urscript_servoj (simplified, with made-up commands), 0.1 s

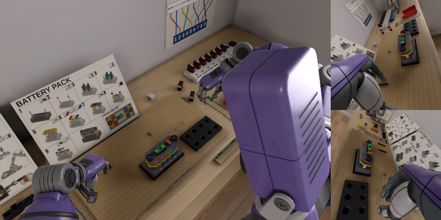R joints 141 75 -109 99 121 -65 -43, 483 -303 183, 0 0 -100, 47 88 0, 15, tips 15 32 124, 23 62 125, 6 62 125, -10 40 66. L joints 111 67 -72 107 105 -68 -23, 487 208 183, 0 0 -100, -46 89 0, 40, tips 15 -9 124, 15 -84 125, 7 -44 74, -10 -40 66. Torso joints 413. Base. Camera 108 333 889, 47 -49 -73, -70 -71 3
right: servoj([2.4641, 1.3115, -1.8980, 1.7276, 2.1105, -1.1319, -0.7592])
right: rq_move(216)
right: set_thumb([0.015, 0.032, 0.124])
right: set_index([0.023, 0.062, 0.125])
right: set_middle([0.006, 0.062, 0.125])
right: set_ring([-0.010, 0.040, 0.066])
left: servoj([1.9340, 1.1613, -1.2536, 1.8708, 1.8361, -1.1845, -0.4049])
left: rq_move(149)
left: set_thumb([0.015, -0.009, 0.124])
left: set_index([0.015, -0.084, 0.125])
left: set_middle([0.007, -0.044, 0.074])
left: set_ring([-0.010, -0.040, 0.066])
set_torso([0.413])
set_base([0.000, 0.000, 0.0000])

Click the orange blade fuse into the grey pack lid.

halt
